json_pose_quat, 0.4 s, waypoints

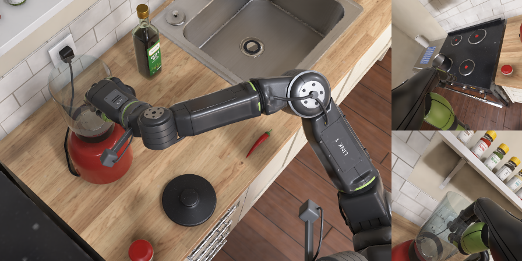R 623 -478 349, 31 -33 -89, 62 -65 45, 0, tips 16 38 124, 21 53 125, 5 50 124, -13 52 122, -28 66 109. L 358 -52 446, 0 0 -100, -100 0 0, 96, tips 15 12 123, 21 -106 124, 4 -106 125, -13 -107 122, -28 -104 102. Camera 458 67 1287, -4 -45 -89, -100 7 1
{"right": {"position": [0.623, -0.478, 0.349], "rotation": [0.217, 0.903, 0.361, 0.084], "gripper": 0.000, "thumb": [0.016, 0.038, 0.124], "index": [0.021, 0.053, 0.125], "middle": [0.005, 0.050, 0.124], "ring": [-0.013, 0.052, 0.122], "little": [-0.028, 0.066, 0.109]}, "left": {"position": [0.358, -0.052, 0.446], "rotation": [0.000, -0.708, 0.707, 0.001], "gripper": 0.096, "thumb": [0.015, 0.012, 0.123], "index": [0.021, -0.106, 0.124], "middle": [0.004, -0.106, 0.125], "ring": [-0.013, -0.107, 0.122], "little": [-0.028, -0.104, 0.102]}}

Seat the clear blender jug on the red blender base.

{"right": {"position": [0.624, -0.476, 0.349], "rotation": [0.225, 0.901, 0.361, 0.084], "thumb": [0.016, 0.074, 0.104], "index": [0.019, 0.033, 0.114], "middle": [0.004, 0.042, 0.120], "ring": [-0.012, 0.047, 0.119], "little": [-0.028, 0.066, 0.108]}, "left": {"position": [0.359, -0.051, 0.446], "rotation": [0.000, -0.708, 0.706, 0.000]}}
